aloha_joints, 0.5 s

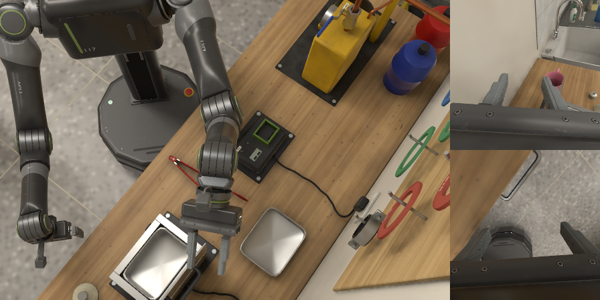R joints 48 11 68 13 -115 8, 641 -235 9, 0 0 -100, 0 -100 0, 110. L joints 85 22 59 27 -78 -15, 819 199 476, 88 -23 -42, -34 -92 -21, 53. Torso joints 705. Camera 897 224 1418, -31 4 -95, 14 99 0
[1.490, 0.387, 1.027, 0.474, -1.364, -0.255, 0.48, 0.840, 0.194, 1.190, 0.233, -2.006, 0.143, 1.00, 0.705]

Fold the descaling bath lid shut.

[1.574, 0.370, 0.582, 0.747, -1.331, -0.604, 0.39, 0.840, 0.194, 1.191, 0.233, -2.007, 0.143, 1.00, 0.705]
